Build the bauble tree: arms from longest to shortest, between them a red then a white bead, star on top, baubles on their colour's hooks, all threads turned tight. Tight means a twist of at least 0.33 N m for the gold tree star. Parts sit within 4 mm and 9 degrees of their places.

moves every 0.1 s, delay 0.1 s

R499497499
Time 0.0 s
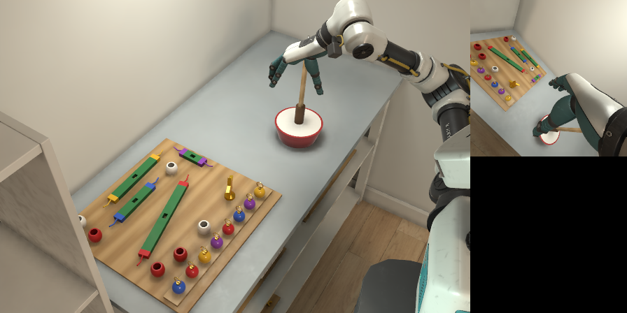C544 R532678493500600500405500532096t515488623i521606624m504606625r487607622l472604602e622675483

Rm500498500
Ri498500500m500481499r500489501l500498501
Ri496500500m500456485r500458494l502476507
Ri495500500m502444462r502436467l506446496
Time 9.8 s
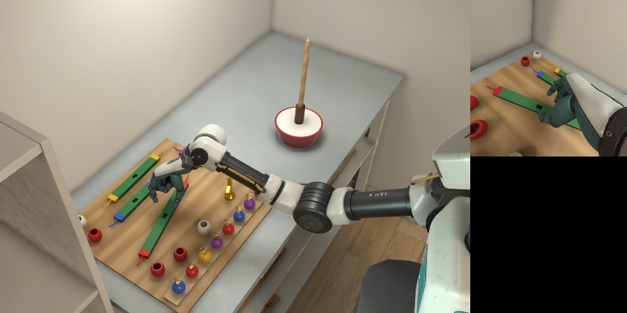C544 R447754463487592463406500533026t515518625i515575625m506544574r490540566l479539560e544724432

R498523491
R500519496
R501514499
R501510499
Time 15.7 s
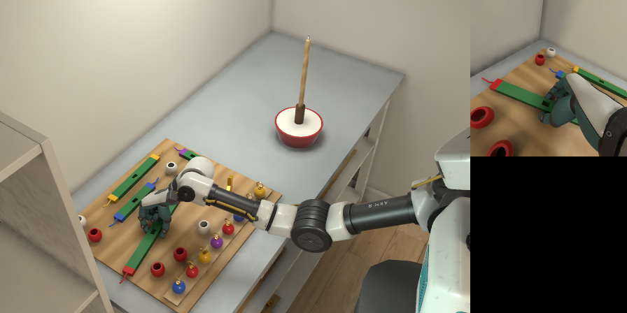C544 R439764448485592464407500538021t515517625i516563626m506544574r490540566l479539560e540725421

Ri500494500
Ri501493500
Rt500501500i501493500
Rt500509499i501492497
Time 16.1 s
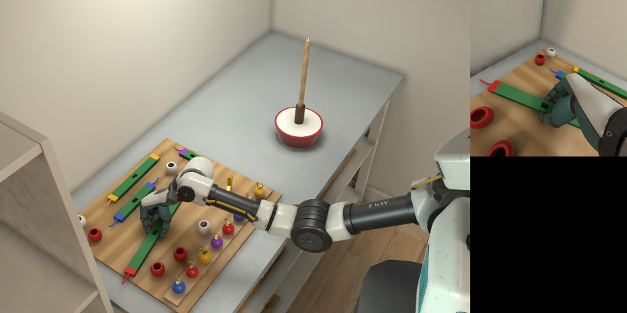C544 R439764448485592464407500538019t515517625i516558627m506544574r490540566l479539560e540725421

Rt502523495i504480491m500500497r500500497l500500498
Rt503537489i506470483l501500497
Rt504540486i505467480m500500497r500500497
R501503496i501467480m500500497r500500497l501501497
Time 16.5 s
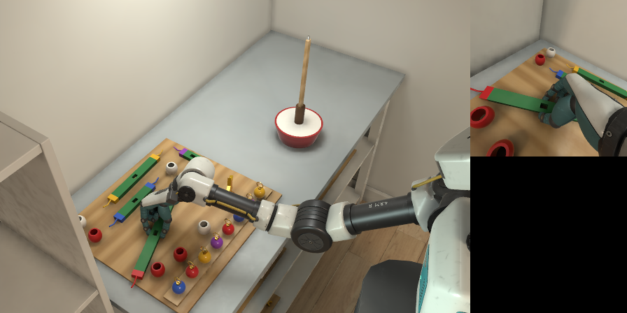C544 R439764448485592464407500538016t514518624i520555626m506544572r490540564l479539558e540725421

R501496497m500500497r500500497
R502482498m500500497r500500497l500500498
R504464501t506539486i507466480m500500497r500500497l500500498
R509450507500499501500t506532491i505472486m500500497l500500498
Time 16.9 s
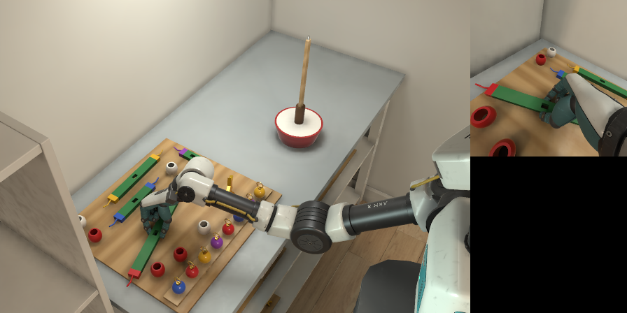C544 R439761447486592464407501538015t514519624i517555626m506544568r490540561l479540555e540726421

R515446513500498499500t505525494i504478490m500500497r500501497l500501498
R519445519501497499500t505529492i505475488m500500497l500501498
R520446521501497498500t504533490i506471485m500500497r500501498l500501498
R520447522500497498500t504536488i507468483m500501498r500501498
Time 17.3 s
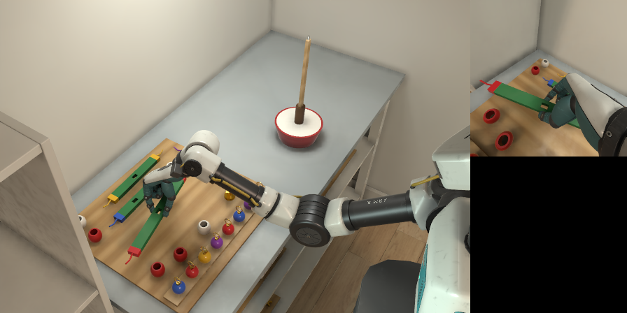C544 R445740453487593464407501536016t516519624i516556626m506544565r490541558l478541552e540723427

R520447521500497499500t504539486i507465480m500501498l500501499
R521447521500497499500r500501499
R521448522500497499500r499502499
R521447524500497499500i507465480
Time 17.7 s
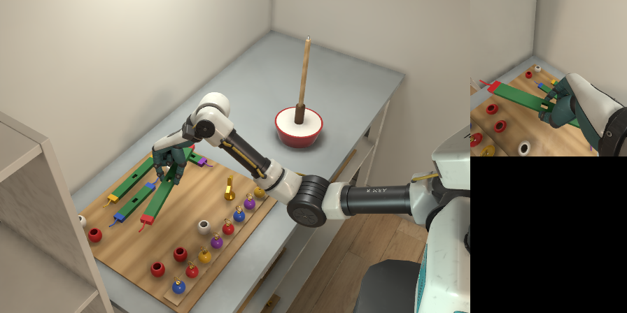C544 R453720462490593464405502532016t516520624i516556626m506545563r490542556l478542551e539714437

R522448525500497500500
R522449524499496500500
R522449525499496501500
R521449525499496501500
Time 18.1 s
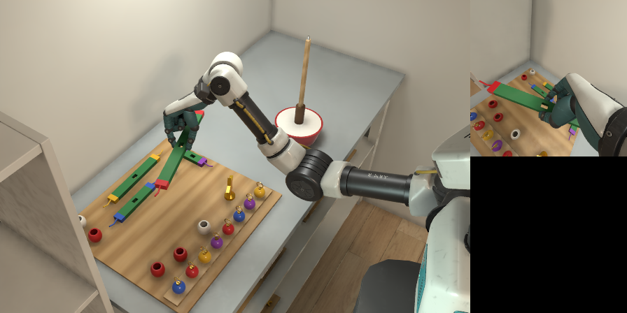C544 R462700473492593463404503528016t515520624i516556626m506545562r490543555l478542551e540702448

R520449525500496501500
R519448522500495501500
R517448519500494501500
R513454514500494501500
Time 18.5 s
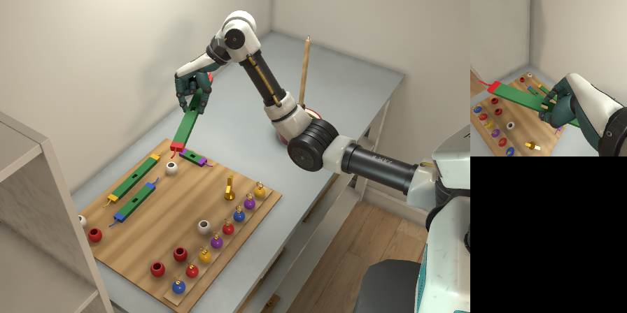C544 R469680483493592462402501521016t515520624i516556626m506545562r490543555l478542551e541684455

R509463509500494501500
R505479503500496501500
R502495501
R501505499
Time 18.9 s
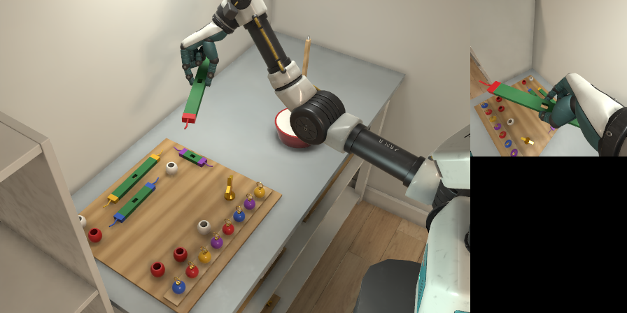C544 R472668487494592461401500515016t515520624i516556626m506545562r490543555l478542551e541672456

Rt504535488i506468482
R501500498t503527493i504475488l500500499
Rt503519496i503483493m500501499
Ri502482493
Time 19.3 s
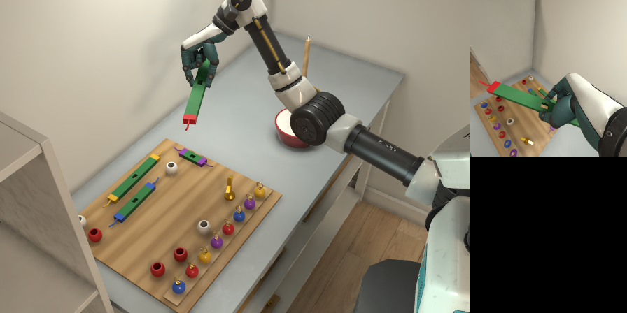C544 R472670487494592461401500515016t515520624i517556626m506545562r490543555l478542551e541674456

Rl501500500
R498494499m500499501
R496489500500501500500
R494485500500501499500
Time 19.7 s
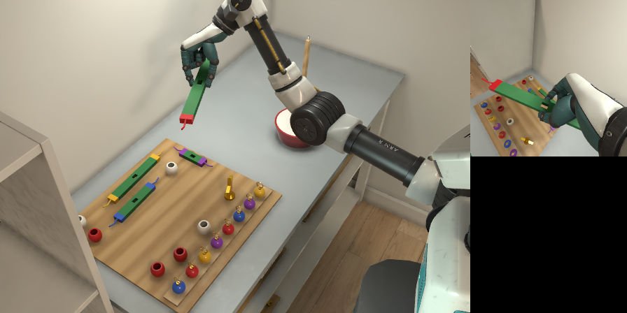C544 R471669487494592461401500515016t517520624i516557626m506545562r489543555l478542550e541671455

R495487500500502499500
R497495499500501499500t501521496i504479492
R500504499t500519496i503481492
R501506498
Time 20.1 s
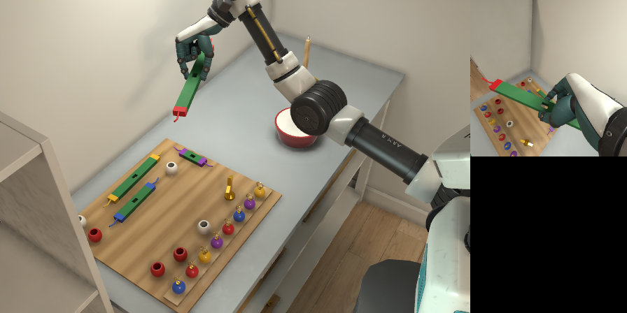C544 R469666488495592461401502516016t517520624i516557626m506545563r489543555l478542550e540665454

R502502498
hold
hold
hold
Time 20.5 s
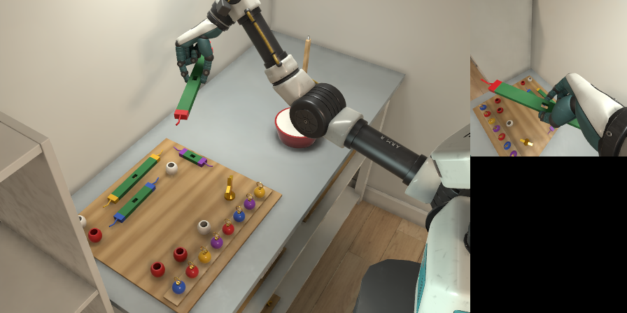C544 R469667488495592461401501517016t516520624i516557626m506545563r489543555l478542550e540667454

hold
B500500499
B500497492
B501491477
B501485461
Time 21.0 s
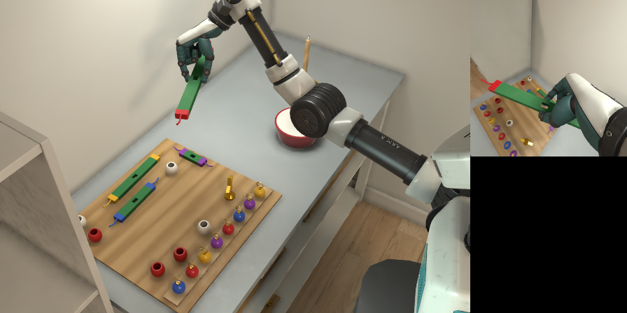C544 R471667490494592461402502518016t516520624i516557626m506545563r489543555l478542550e543667457

B501480447
B501476437
B501474430
B501474428
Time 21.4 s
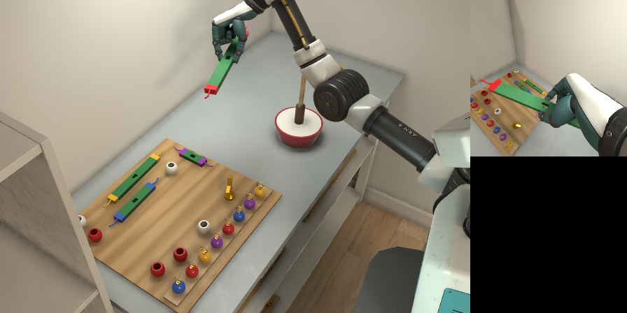C544 R498667518488592462406502534016t516520624i516557626m506545563r489543555l478542550e565667475

B501475430
B501477437
B501480447
B501486461
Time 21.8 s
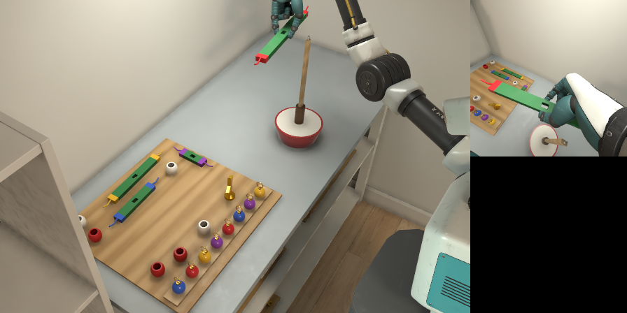C544 R534667544481592465414501551016t516520624i516557626m506545563r489543555l478542550e590667488

B501492478
hold
hold
hold
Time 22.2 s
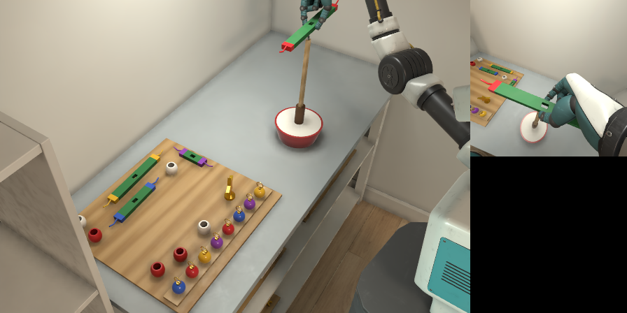C544 R545667551479592466417501556016t516520624i516557626m506545563r489543555l478542550e595667491

hold
hold
hold
hold
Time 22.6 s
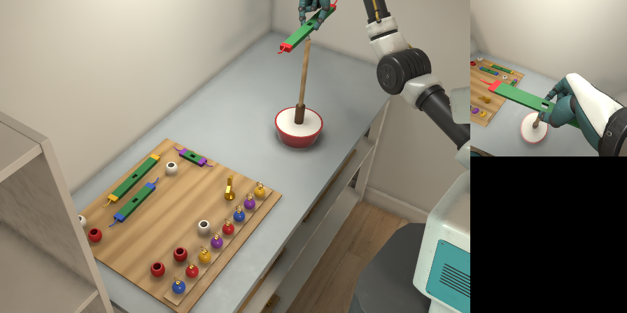C544 R545667551479592466417502556016t516520624i516557626m506545563r489543555l478542550e596667491

hold
R500505496501500501500
R500512496501499502500
R501517497t500519496
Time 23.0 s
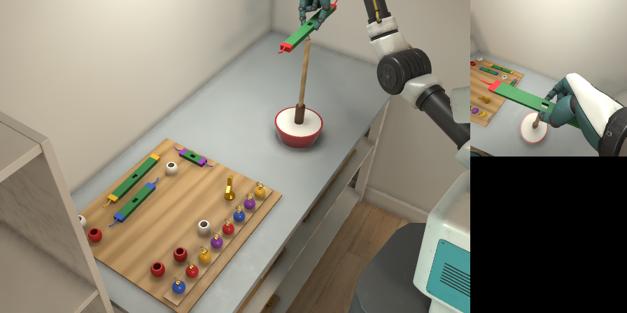C544 R545669550478592467417500556016t516520624i516557626m506545563r489543555l478542550e596671492

R500514498
R500510497
R500506497
R500504498
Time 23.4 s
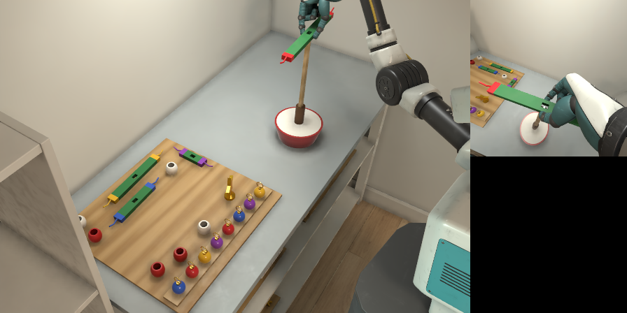C544 R545675550478592467417500555016t514520624i516557626m506545563r489543555l478542550e597677492

R501503498
R501504498
R501503498
R500501498
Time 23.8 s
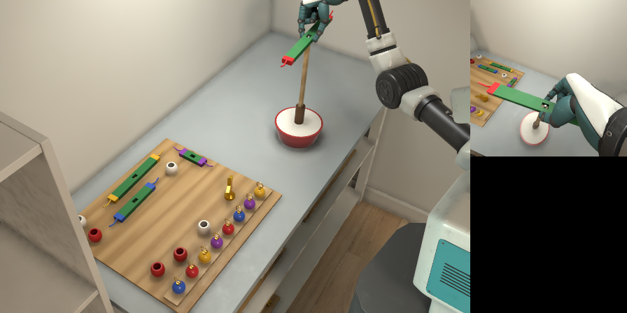C544 R545677550478592467417500555016t514520624i516557626m506545563r489543555l478542550e597679492

hold
hold
hold
R501500498499501500500t502516497i503483494
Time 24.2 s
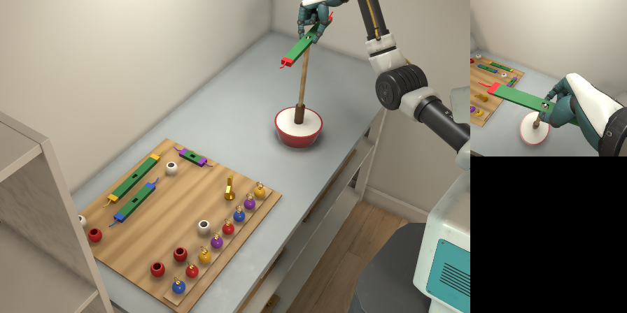C544 R545677550478592467417500555016t514520624i516557626m506545563r489543555l478542550e597679492

R501501498499503500500
R501505498499503500500t502515497i503484494
R501509498499503499500t502513498i503484494
R501519497
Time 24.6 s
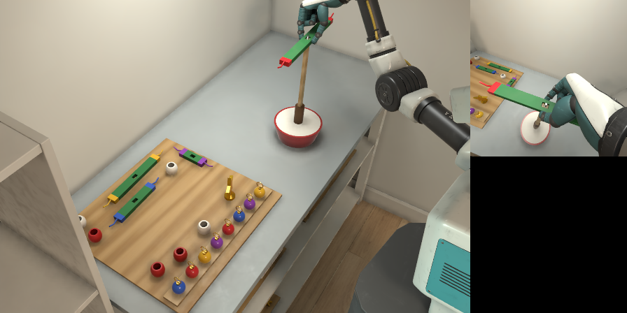C544 R545679550477591467418500558016t515520624i516558626m506545563r489543555l478542550e598682492

R501528497t502512498i502485495
R501536497499500500500t502511498
R500538497t502510498i501487495
R500539497t502509499
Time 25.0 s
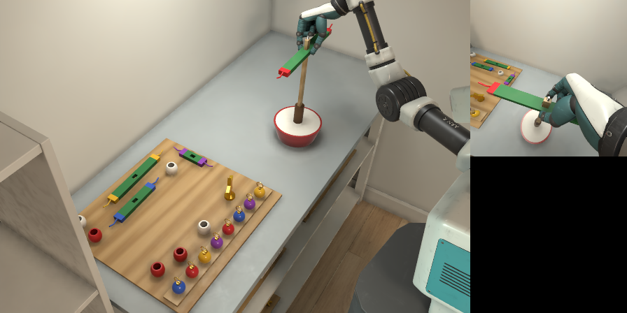C544 R545691551477591466419501559016t515521624i516559627m506545563r489543555l478542550e601693492

R500538497t502508499i502488496
R501538497l500500501
R501539497r500500501
R500539497t502507499
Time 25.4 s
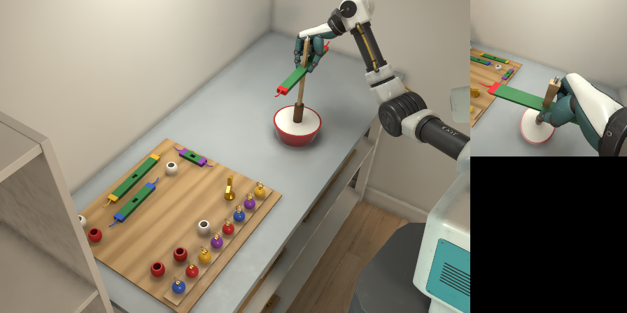C544 R545706551476591466419501559016t514521624i516559627m506545563r489543555l478542551e605704490

R500540496i501488496m500500501
R500540496
R501539496
R501538496t503505499l501499501
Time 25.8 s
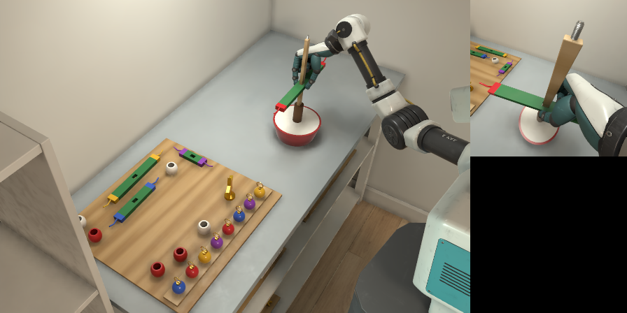C544 R544721551476591466419501559016t514522624i515560627m506545564r490543556l478542551e608712488

R501535495
R501527495i502486496
R502519495t501504500r500499500
R503511495t500503500
